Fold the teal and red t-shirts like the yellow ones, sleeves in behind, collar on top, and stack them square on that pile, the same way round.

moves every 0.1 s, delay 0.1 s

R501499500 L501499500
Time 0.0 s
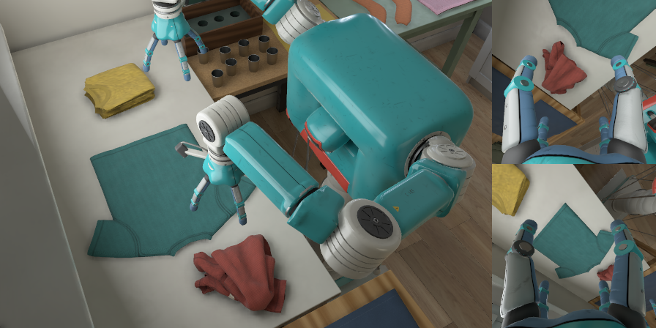C552 R460670466500600500545500410126t500427623i572500623m500572623r428500623e479631536 L491690382501600500456500590127t500573623i573500623m500427623r427500623e542648333

Li502500499r498500499
Li508500496r492500496
Li514500492r486500492
R501498501 L501498501i516500490r481500488
Li515500491r484500489
Li512500492r489500492
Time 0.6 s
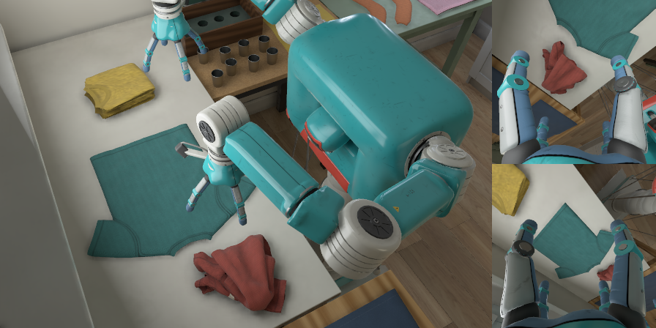C552 R460670466500600500545500410126t500427623i572500623m500572623r428500623e479631536 L491690382501600500456500590127t500573623i586500616m500427623r413500615e542648333

Li508500494r493500495
hold
hold
Ri502500499r498500499
Ri509500496r491500496 Li502500498
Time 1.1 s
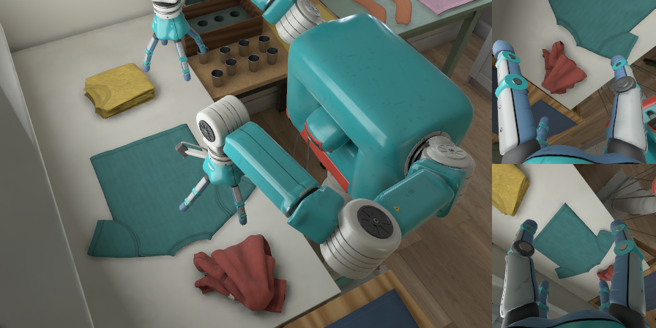C552 R460670466500600500545500410126t500427623i573500623m500572623r427500623e479631536 L491690382501600500456500590127t500573623i595500610m500427623r403500608e542648333

Ri512500494r488500494
Ri520500488r480500488
hold
Ri513500491r487500491
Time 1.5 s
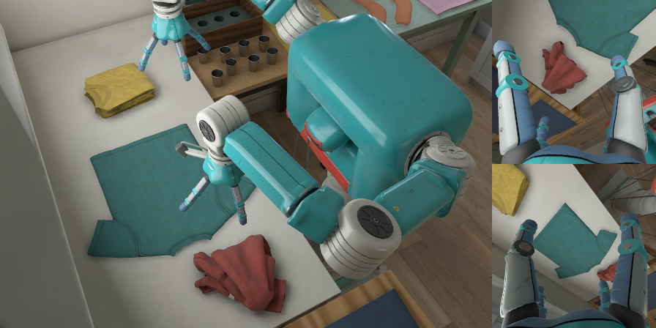C552 R460670466500600500545500410126t500427623i590500614m500572623r410500614e479631536 L491690382501600500456500590127t500573623i595500610m500427623r403500608e542648333

hold
hold
R501500501t500501500m500499500 L501499501t500499500i502500498m500501500
R501504503t500509500m500491500 L501500506t500491500m500509500
R500508505t500512500m500488500 L502502513t500488500m500512500
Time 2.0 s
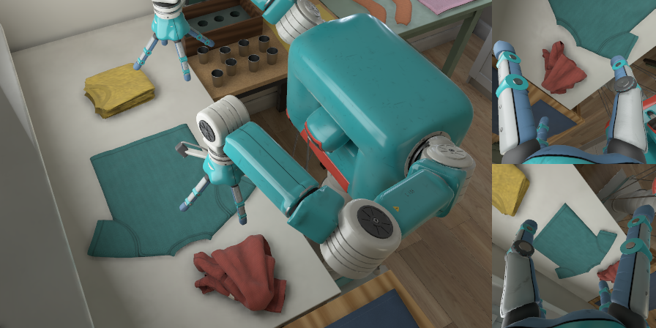C552 R461671466500600500545500411126t500429623i595500610m500570624r405500610e479631536 L491690383501600500456500590127t500570623i594500610m500430623r403500608e542648333

R500511506t500511500m500489500 L503503517t500489500m500511500
R501512507t500509499m500490499 L503504518t500492500m500511500
R501513507t500507500m500490500 L503505519t500493500m500511500
R500515507t500505500m500489500 L503506520m500511500
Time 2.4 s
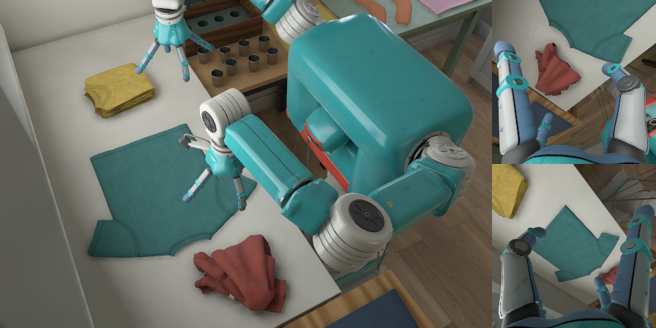C552 R460677469500600500545500410100t500443623i595500610m500556623r405500610e479634539 L492693391501600500456500590101t500557624i594500610m500444624r403500608e539648337

R500517508t500505500m500488500 L503507521t500495500m500511500
R500518508t500506500m500489500 L503507522t500494500m500511500
R500518509t500507500m500489500 L504509523t500493500m500511500
R500519508t500508500m500488500 L504510524t500492500m500512500
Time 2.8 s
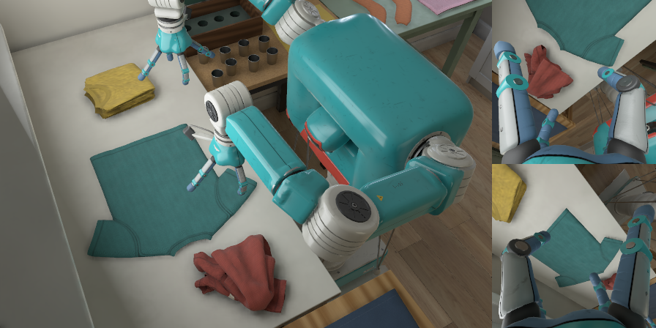C552 R460686473500600500545500410080t500450623i595500610m500543623r405500610e479637543 L494697401501600500456500590081t500550624i594500610m500456624r403500608e535649342

R500521508t500508500m500488500 L504511523t500492500m500512500
R500522508t500508500m500488500 L504512523t500492500m500512500
R500522508t500509500m500494500e502505507 L504514523t500492500m500506500
R500523508t500512500m500494500 L504515522500500501500t500488500m500506500
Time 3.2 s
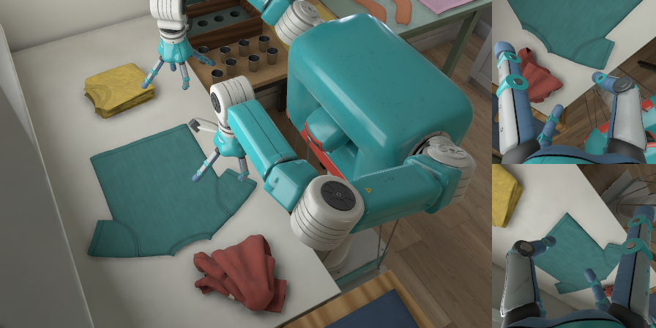C552 R459696476500600500544500410058t500459623i595500610m500531624r405500610e480640547 L495703411501600500456500590059t500541624i594500610m500469624r403500608e531652348

R500523507t500512500 L504515521t500487500
R500523507t500503499m500493498 L504516520t500497499i502500498m500507498r501500501
R500524507t500509497i499500500m500483494r501500500 L504517519t500490497i499500500m500517494r503500502
R500524506t500503499i502500498m500497499r498500498 L504517518t500497500i503500497m500500499r501500500
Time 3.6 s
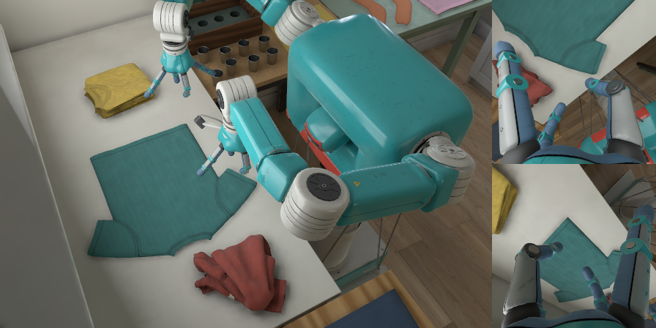C552 R459707479500600500544500410041t500469622i594500610m500524622r406500610e480644549 L497710420500600500456500590042t500531623i594500611m500476622r404500609e527655354

R500524505t500510498i500500499m500491497r500500499 L504517517i503500497m500496501r499500499
R499523504t500500502i503500497m500509503r497500497 L504518515i503500497
R500523504 L504518514i503500497
R500522503 L503518513
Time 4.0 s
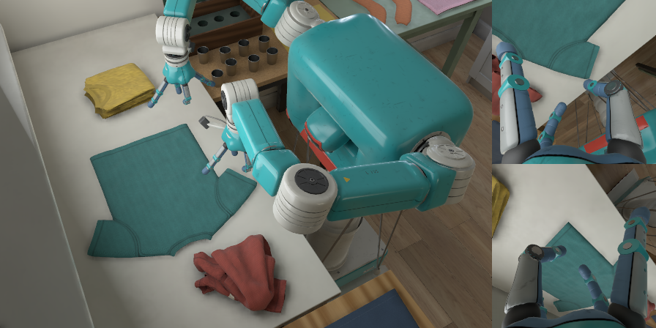C552 R459718481500600500545500410036t500474623i592500612m500523622r408500612e478648550 L499719426500600500456500590042t500528623i593500612m500473623r403500608e525659359

R500522503i505500495r495500495e496504497 L503518511
R500521503 L503519510
R500519502 L503519509
R500519503i503500497r497500497 L503519508
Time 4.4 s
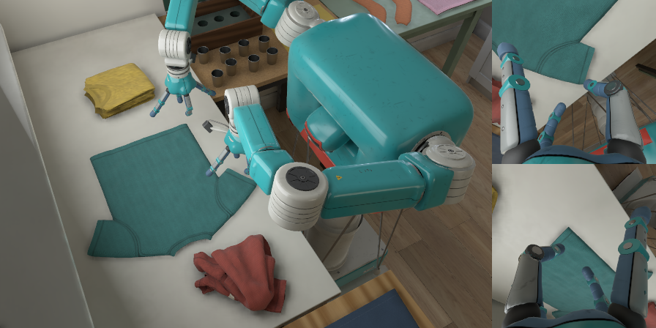C552 R458728482500600500544500410041t500473623i593500611m500527623r407500611e476650549 L500728431500600500456500590043t500528624i592500612m500472623r403500608e523663363

R499518503i503500497r497500497 L503518507
R500517501 L503517507
R500515501 L502517506
R500513501 L502516504
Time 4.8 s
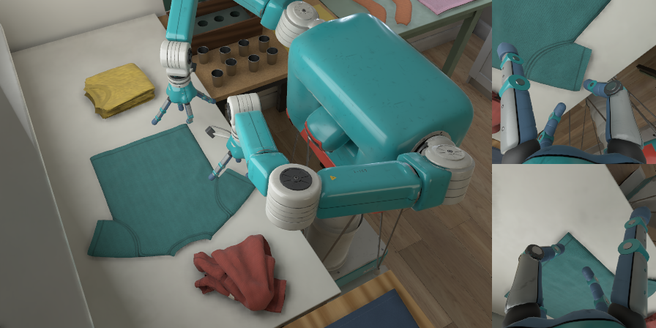C552 R458736483500600500545500410042t500473623i593500612m500528623r407500612e475653548 L501736434500600500456500590043t500528624i592500612m500472623r403500608e521668365

R500512501 L502514503
R501510501 L502511503
R501506501 L501505502
L501501501
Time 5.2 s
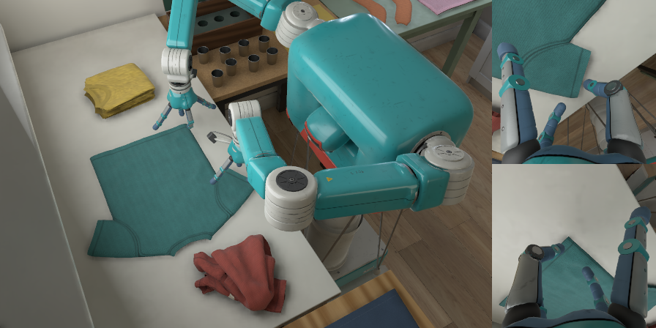C552 R458741483500600500544500410042t500473623i593500612m500528623r407500612e473655547 L501741435500600500456500590043t500528624i592500612m500472623r403500608e521671367

hold
hold
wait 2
R501497501 L501498500
L501497500
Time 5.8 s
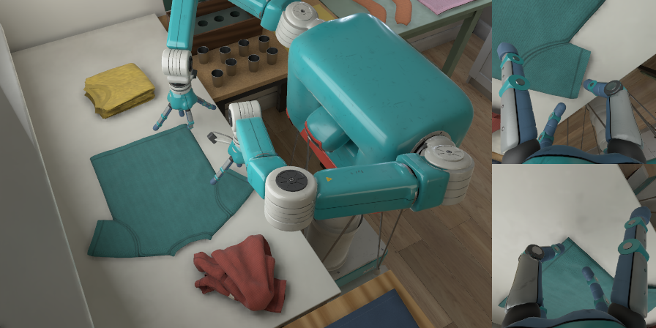C552 R458741483500600500544500410042t500473623i593500612m500528623r407500612e474655547 L502741435500600500456500590043t500528624i592500612m500472623r403500608e521671367

hold
hold
hold
R501501499 L501502499
R501504498 L501505498
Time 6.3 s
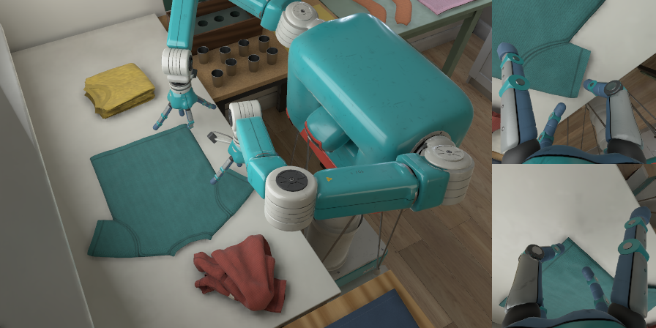C552 R458741483500600500544500410042t500473623i593500612m500528623r407500612e473655547 L502741435500600500456500590043t500528624i592500612m500472623r403500608e521671366

R501507498 L500507498
R502509498 L500508498
R502509497 L500509497
R501508497 L500509497
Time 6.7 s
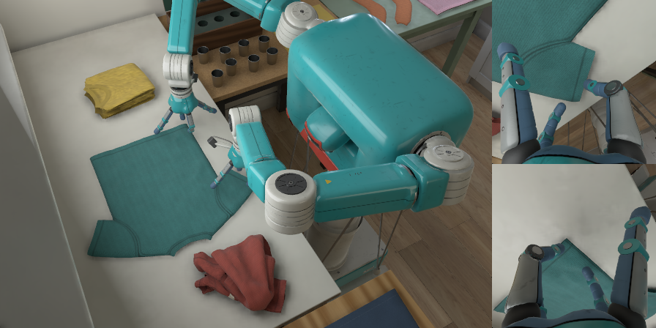C552 R458745482500600500544500410042t500473623i593500612m500528623r407500612e472657545 L502745433500600500456500590043t500528624i592500612m500472623r403500608e521674366

R501507498 L500507497500499500500
R501506499 L501506498
R501502499
Re499498496
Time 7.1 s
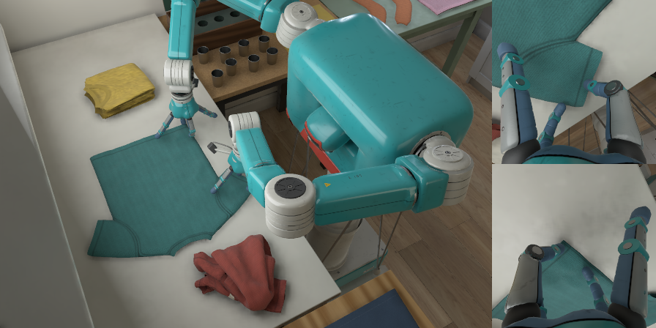C552 R459748481500600500544500410042t500473623i593500612m500528623r407500612e470659544 L502748432500600500456500590043t500528624i592500612m500472623r403500608e521675365

hold
hold
R501501501 L500501500
R500503501 L500502500
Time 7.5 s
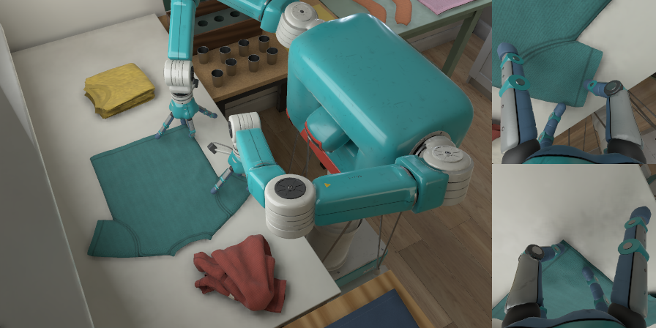C552 R459749481500600500544500410042t500473623i593500612m500528623r407500612e470658543 L501749432500600500456500590043t500528624i592500612m500472623r403500608e521676365

L501501501
R501499500 L501500501
hold
hold
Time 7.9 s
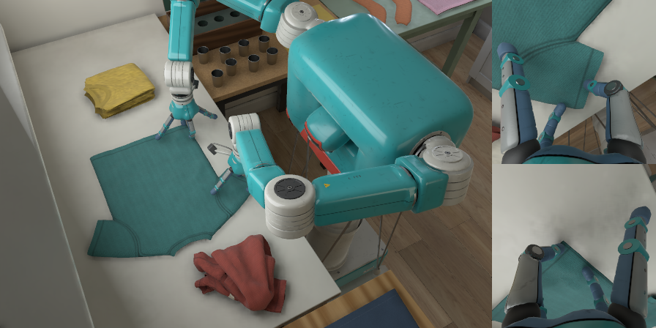C552 R459749481500600500544500410042t500473623i593500612m500528623r407500612e470658543 L501749432500600500456500590043t500528624i592500612m500472623r403500608e521676365

R500500500 L501500500
R500501500 L501501500
hold
hold
hold
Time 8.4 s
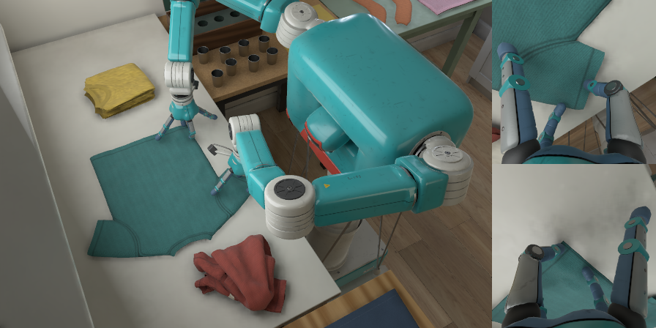C552 R458750481500600500544500410042t500473623i593500612m500528623r407500612e470659543 L502750432500600500456500590043t500528624i592500612m500472623r403500608e521676365

R501501500 L500501500
R501502500 L500502500
Rt500499500
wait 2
R501501500t500505500m500495500 L501500500t500494500m500504501
R502501499 L501501500
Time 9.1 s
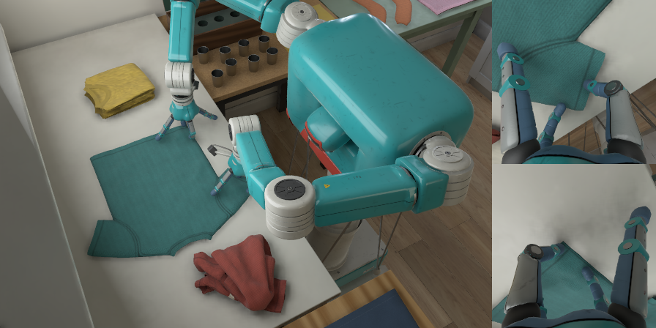C552 R459750481500600500544500410042t500472623i593500612m500527623r407500612e470659542 L501751432500600500456500590042t500528623i592500612m500472623r403500608e521677365

R502501498 Lm500505500
R502501498t500505500m500495500 Lt500494500m500506500
R502501498t500504500m500495500 Lt500494500m500506500
R502501498t500504500 Lm500505500
